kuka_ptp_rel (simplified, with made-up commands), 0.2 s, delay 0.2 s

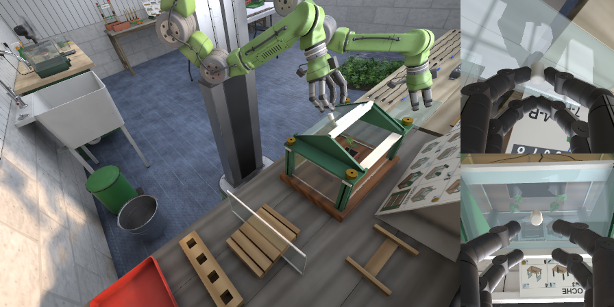R joints -39 -29 55 91 124 116 86, 445 -1 267, 47 0 -88, 1 100 0, 34, tips 18 -25 147, 18 24 147, -18 24 147, -18 -25 147. L joints 20 5 30 55 18 -80 -57, 583 405 111, 33 20 -92, -50 86 1, 10, tips 18 13 146, 18 -13 146, -18 -5 145, -18 5 145. Torso joints 839. Base. Camera 753 -567 661, -64 36 -68, 61 78 -17

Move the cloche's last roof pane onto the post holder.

R: GRIP(33.9)
L: PTP_REL {A1 0.44, A2 0.99, A3 -1.48, A4 -1.31, A5 -0.71, A6 2.67, A7 -1.26}
L: GRIP(0.0)
